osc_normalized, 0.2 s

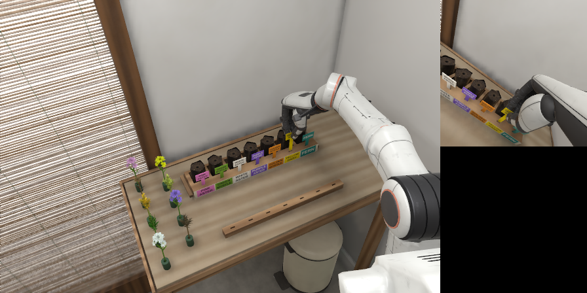R 692 -104 136, 8 1 -100, 99 10 8, 0, tips 22 57 176, 34 76 178, 9 75 178, -14 60 80, -31 60 72. Base. Camera -80 356 918, 70 -19 -68, -33 -94 -8

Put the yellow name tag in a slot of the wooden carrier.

[0.001, 0.001, -0.021, -0.003, -0.003, 0.000, 1.00, 0.000, 0.000, 0.000, 0.000, 0.000, 0.000, 0.000, 0.000, 0.000, 0.000, 0.000, 0.000, 0.000, 0.000, 0.000, 0.000, 0.000, 0.000]
